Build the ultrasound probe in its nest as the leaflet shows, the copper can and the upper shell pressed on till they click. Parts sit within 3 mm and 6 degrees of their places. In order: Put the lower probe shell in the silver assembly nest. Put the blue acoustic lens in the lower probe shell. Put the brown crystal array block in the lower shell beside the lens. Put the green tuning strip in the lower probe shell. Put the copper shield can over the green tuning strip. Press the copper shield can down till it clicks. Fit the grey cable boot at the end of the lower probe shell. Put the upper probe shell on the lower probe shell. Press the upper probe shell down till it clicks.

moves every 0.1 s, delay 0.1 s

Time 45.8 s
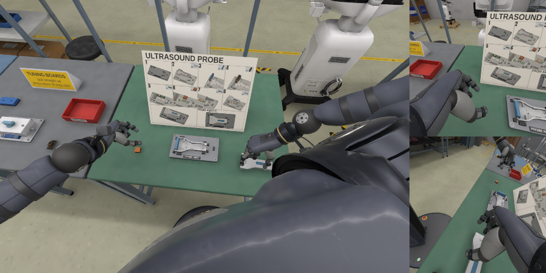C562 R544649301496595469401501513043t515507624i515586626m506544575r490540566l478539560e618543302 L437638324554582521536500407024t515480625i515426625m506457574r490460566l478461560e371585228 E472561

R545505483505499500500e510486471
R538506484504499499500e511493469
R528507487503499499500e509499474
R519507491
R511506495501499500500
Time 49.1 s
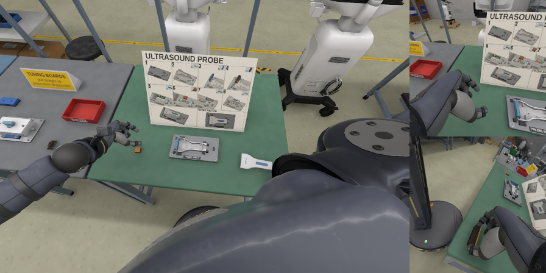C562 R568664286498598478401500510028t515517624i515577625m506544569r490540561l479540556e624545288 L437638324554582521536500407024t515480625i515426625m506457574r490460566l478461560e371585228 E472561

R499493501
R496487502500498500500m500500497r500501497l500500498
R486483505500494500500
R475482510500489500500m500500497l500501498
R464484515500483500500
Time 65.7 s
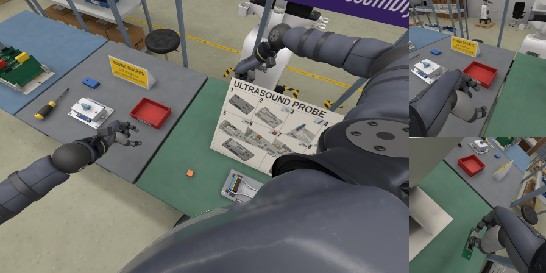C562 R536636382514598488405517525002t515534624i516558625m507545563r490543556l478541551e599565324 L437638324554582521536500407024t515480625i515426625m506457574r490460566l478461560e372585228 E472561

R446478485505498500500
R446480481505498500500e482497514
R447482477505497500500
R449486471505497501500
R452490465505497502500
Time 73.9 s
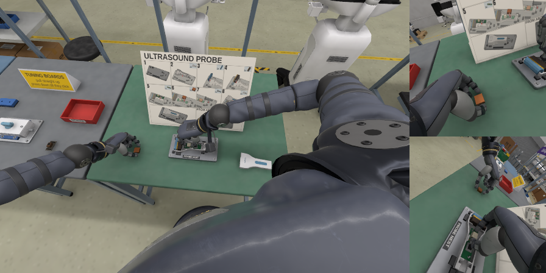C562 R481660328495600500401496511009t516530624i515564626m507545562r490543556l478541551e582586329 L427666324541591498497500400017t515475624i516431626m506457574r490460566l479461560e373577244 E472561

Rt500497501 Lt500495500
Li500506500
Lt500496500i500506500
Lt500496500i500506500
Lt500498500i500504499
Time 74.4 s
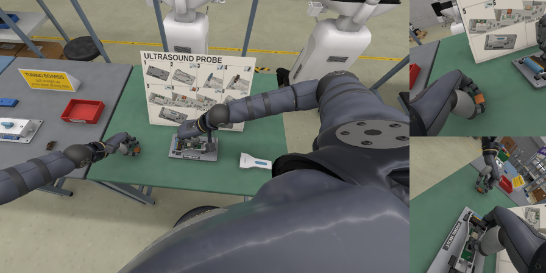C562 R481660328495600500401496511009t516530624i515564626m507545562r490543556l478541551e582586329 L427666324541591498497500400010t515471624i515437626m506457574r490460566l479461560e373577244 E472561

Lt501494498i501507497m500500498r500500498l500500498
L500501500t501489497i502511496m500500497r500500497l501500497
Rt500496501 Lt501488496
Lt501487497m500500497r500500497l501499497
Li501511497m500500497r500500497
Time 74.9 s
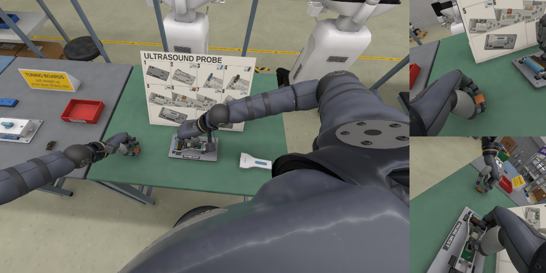C562 R481660328496600500401496511009t516530624i515564626m507545562r490543556l478541551e582586329 L427666324541591498497500400008t515470624i516438625m506457571r490460563l479461557e373577244 E472561

Lt500489497m500500497l500500498
Lm500500497r500500497l500500498
Rt501496501
R501500500 L500499500m500500497r500499497l500499498
R501495500 L501493500
R500488500t500493501i500503500m500500501r500500501l500500501e501491504 L503486500m500500497r500499498l500499498
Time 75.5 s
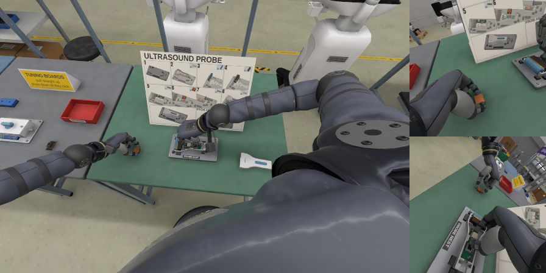C562 R481660328496600500401496511009t516530624i515564626m507545562r490543556l478541551e582586329 L427666324541591498497500400008t515470624i515438626m507456567r490460559l479460554e373577244 E472561

R501482499499500500500t499484500i500511499m500499505r500498504l500500503 L511479500
R503479497498500500500t499491499m500499504r500499503l500499503 L521476500500501500500
R508479491495502500500t499496499m500499507r500498506l501498505 L535478501m500499498r499499499l500499499
R514479484491503501500m500499507l500499503 L547481502500502500500
R522481476487505501500m500500506r500500504l500500503 L555486503e514517517
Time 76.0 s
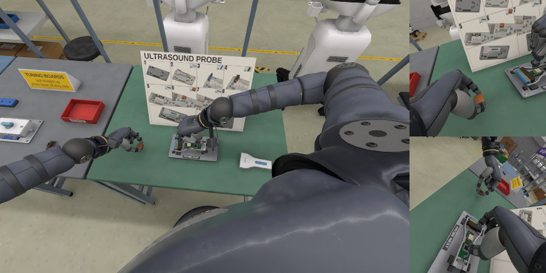C562 R483651326496600496401496512026t515518624i515574625m507544567r490541560l478540555e585580330 L436656325540591498496500400008t515470624i515438626m507456564r490459557l478459552e373578242 E472561

R527484470484506502500m499500504r500500502l500500502 L558490503500501500500r500499499e519519522
R530488465481507502500r500500502 L559495503500502500500e524522524
R531491464480507503500m500500501r500500502 L558498503e528523524
R530494466482507503500r500500502l500500501 L555502502e530523523
R527497470484506503500 L551505502500501499500
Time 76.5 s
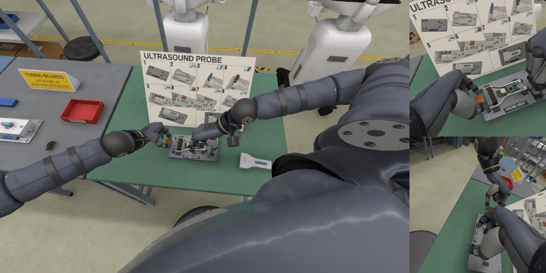C562 R496643308490594467403498524025t515519624i515575625m506543574r490541565l478540558e600572322 L466651326540592497493500400009t515470624i515438626m507455562r490458556l478458551e384588253 E472561

R522500474486505502500 L542508502
R517502479489504502500 L533510502500501500500
R512504486493503502500l501499501 L521510501
R507505491495502501500 L512510500
R503503495 L504507499
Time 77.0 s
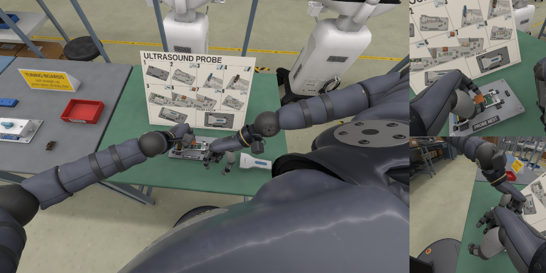C562 R507643295481584449406500533025t515519624i515575625m506543574r490541566l478540559e609565314 L486655327541591496491499400009t515470624i515438626m507455562r490458556l478458551e397598261 E472561

hold
R500500500 L499500500
hold
hold
L501502500501500500500
L501504500
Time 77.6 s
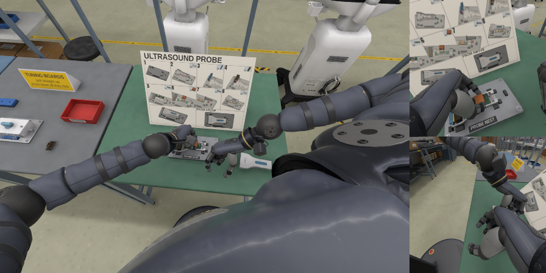C562 R508644294481583447406500534025t515519624i515575625m506543574r490541566l479539560e609565313 L488657327541591496491500400009t515470624i515438626m507455562r490458556l478458551e399599260 E472561

L501504500
L500504500
L500504500
L500504500
hold
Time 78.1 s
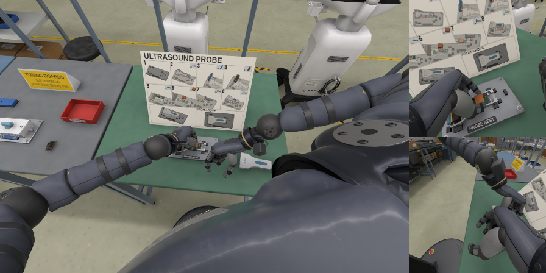C562 R508644294481583447406500534025t515519624i515575625m506543574r490541566l479539560e609565313 L488659327541591497491500400009t515470624i515438626m507455562r490458556l478458551e400601260 E472561

hold
Lt501491498i501509498
Lt501496499i501503499
Lt500501500i500499500
Lt500502500i500498500
Lt500503500i500497500
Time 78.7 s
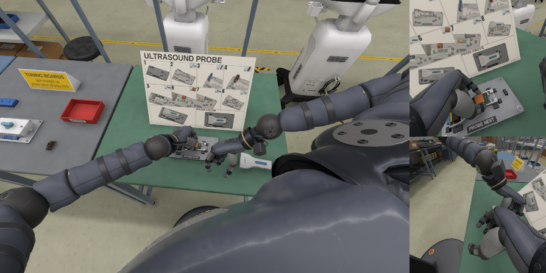C562 R508644294481583447406500534025t515519624i515575625m506543574r490541566l479539560e609565313 L488659327541591497491501400010t515471624i516438626m507455562r490458556l478458551e400601260 E472561

Lt500504500i499495500
Lt500504500i499492500m500500502r500502503l500500502
Lt500502500i499492500m500501507r500502506l501502505
Lt501500500i500496500m500501506r500501505l500501503
R500500500 Lt500499500i501500500m500500506r500500503l501502505
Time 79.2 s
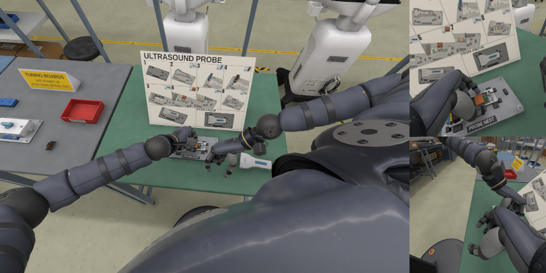C562 R508644294481583447406500534025t515519624i515575625m506543574r490541566l479539560e609565313 L488660327541591497491500400018t515476624i515431625m507456565r490459559l478459553e400601260 E472561

Li500502500m500500506r500500502l500501504
L500500499t500499500r500500502
Lr500500502
L499500499r500500502l501500501
Lr500500502
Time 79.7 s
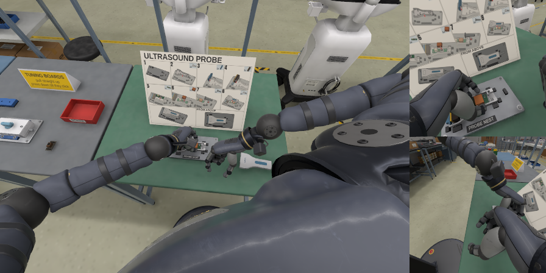C562 R508644294481583447406500534025t515519624i515575625m506543574r490541566l479539560e609565313 L488660327541591497491500400017t515475624i515431625m507457573r490459563l478461559e400601260 E472561

Lr500500502
hold
hold
L500498500
L500495500
L499494500e497493504
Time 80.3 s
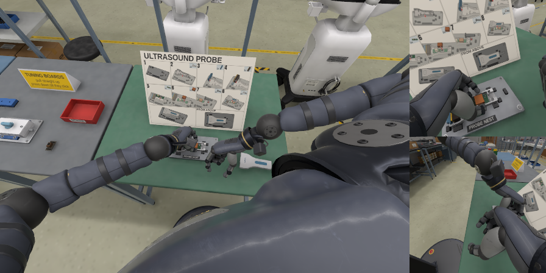C562 R508644294481583447406500534025t515519624i515575625m506543574r490541566l479539560e609565313 L488659327541591497491500400016t515475624i515431625m507457574r490460566l479461559e400601260 E472561

L498494501500502500500e496492505
Le497495503
L499498500
hold
Lt500497500i500503500
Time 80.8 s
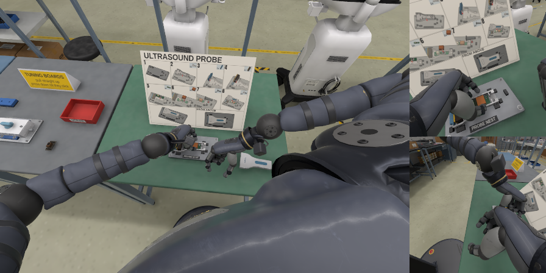C562 R508643294481583447406500534025t515519624i515575625m506543574r490541566l479539560e609565313 L487657327540591496489500401016t515475624i515431625m507457574r490460566l479461559e398598261 E472561

Lt500489500i501511500
Lt501493499i501506499
Lt500499500i500502500
Lt500496500i500504500
Lt500498501i500502501
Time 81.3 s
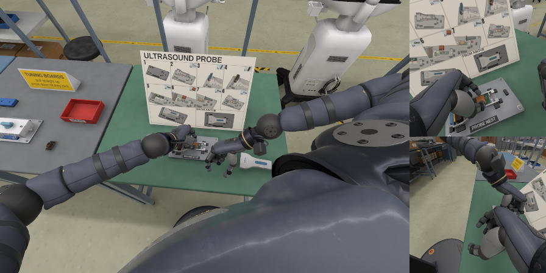C562 R508643294481583447406500534025t515519624i515575625m506543574r490541566l479539560e609565313 L487657327540591496490500401007t515469624i516438625m507456574r490460566l479461559e398598261 E472561

Lt500496500i500505500
Lt500492498i501508498
Lt502479492i504521492m500500497r500500498l500500498
L500503500t500495498i501505498m499500500r500501500l500501500
L500506500t500504502i499495502r500500501l500500501
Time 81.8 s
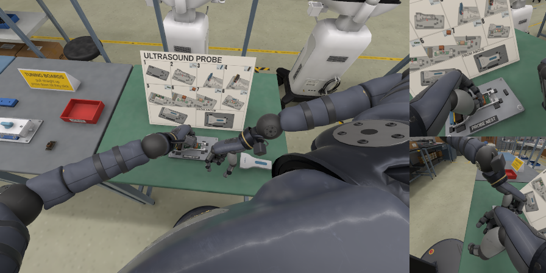C562 R508643294481583447406500534025t515519624i515575625m506543574r490541566l479539560e609565313 L487657327540591496490500401000t516458622i518449624m507456572r490460565l479461558e398598261 E472561

L500508500m500500502
L500508499t500505502
L500512499i499497501
L500515499t499507502
L500518499i498496501
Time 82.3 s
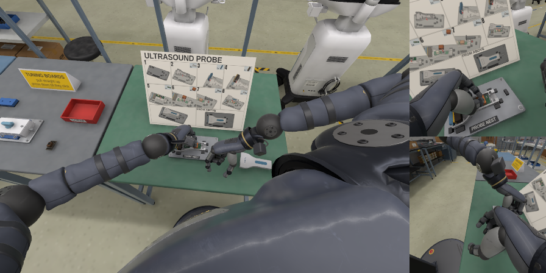C562 R508643294481583447406500534025t515519624i515575625m506543574r490541566l479539560e610565314 L487658328541591497489502401000t516460623i517445625m506456574r490460566l479461560e399599261 E472561

L500520499t498508502
Li498495501
L500521499t498509502i499494501
Lt498510502
Lt497510503
L500520498t496515504i497491502
L500514498t497511503i498492502
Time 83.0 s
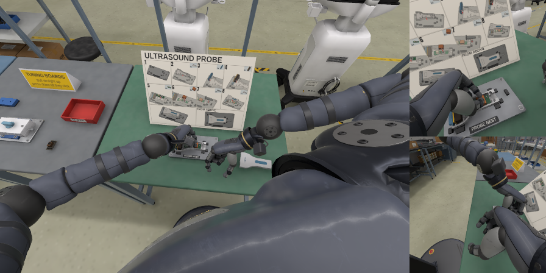C562 R508643294481583447406500534025t515519624i515575625m506543574r490541566l479539560e610565315 L487658329542591497489502401000t516461623i516445624m507456574r490460566l479461560e399599262 E472561

L500505499t498509502i499494501
L500493499t499516501i499487501
L499479498t499521501i499483500e493488503
L492468493500500498500t500515500e484482499
L483467486500500497500t500508500e476481491
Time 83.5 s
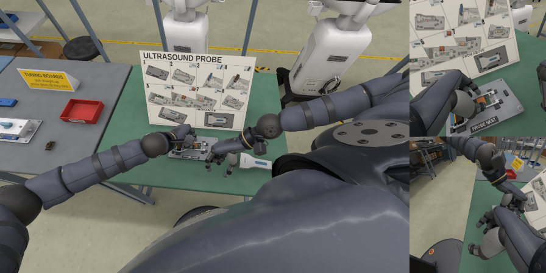C562 R508643294481583447406500534025t515519624i515575625m506543574r490541566l479539560e609565313 L487654326540591496490500401014t515473625i515433626m507456574r490460566l479461560e397597260 E472561

L471471479499500495500t500502500
L461474474499500494500
L456481471499500493500
L457487471499500493500e464476456
L463493474499501493500
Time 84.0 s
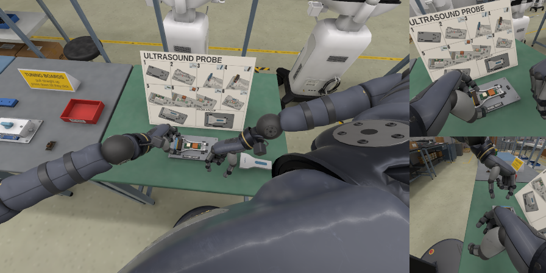C562 R508643294481583447406500534025t515519624i515575625m506543574r490541566l479539560e609565313 L471640315548587495490500400025t515481625i515426625m507456574r490460566l479461560e380587247 E472561

L469496478499501494500
L478501485499500496500
L486504491
L493505495500500499500
hold
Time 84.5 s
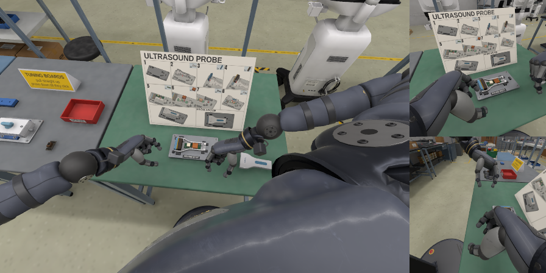C562 R508644294481583447406500534025t515519624i515575625m506543574r490541566l479539560e609565313 L457638305556583494490500401025t515481625i515426625m507456574r490460566l479461560e370579231 E472561

hold
hold
B499500498
B493500487
B485500471
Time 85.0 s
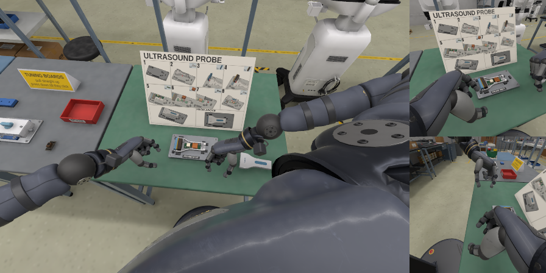C562 R508644294481583447406500534025t515519624i515575625m506543574r490541566l479539560e609565313 L456639305556582494490500401025t515481625i515426625m507456574r490460566l479461560e369579230 E472561

B476501454
R504499497 L504498498 B470502441
B465502433
B463502432
B464502433
